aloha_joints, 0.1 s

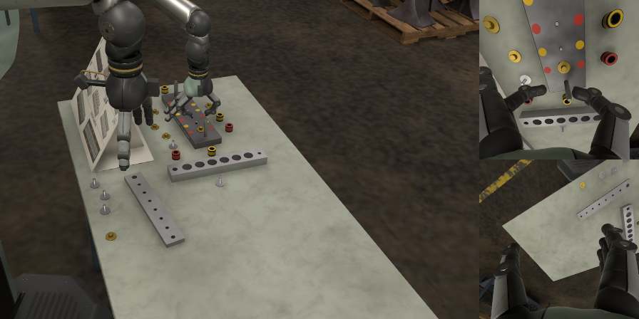R joints -36 138 48 111 -76 35 59, 487 -273 417, 0 0 -100, 0 100 0, 126, tips 0 -75 145, 23 74 147, 0 74 147, -23 74 147. L joints 83 46 -106 81 -68 -2 -43, 568 336 90, 1 0 -100, 98 21 1, 37, tips 0 29 129, 23 -100 131, 0 -26 131, -23 -101 131. Torso joints 880. Base. Camera 682 -1103 1008, 2 80 -60, 100 2 6
[1.454, 0.800, -1.850, 1.407, -1.189, -0.032, -0.744, 0.29, 0.000, 0.029, 0.129, 0.023, -0.100, 0.131, 0.000, -0.026, 0.131, -0.023, -0.101, 0.131, -0.625, 2.411, 0.842, 1.937, -1.321, 0.604, 1.029, 1.00, 0.000, -0.075, 0.145, 0.023, 0.074, 0.147, 0.000, 0.074, 0.147, -0.023, 0.074, 0.147, 0.880, 0.000, 0.000, 0.000]

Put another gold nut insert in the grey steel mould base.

[1.471, 0.772, -1.839, 1.528, -1.224, -0.058, -0.603, 0.30, 0.000, 0.029, 0.129, 0.023, -0.102, 0.130, 0.000, -0.026, 0.131, -0.023, -0.102, 0.130, -0.628, 2.411, 0.841, 1.936, -1.318, 0.601, 1.029, 1.00, 0.000, -0.075, 0.145, 0.023, 0.074, 0.147, 0.000, 0.074, 0.147, -0.023, 0.074, 0.147, 0.881, 0.000, 0.000, 0.000]
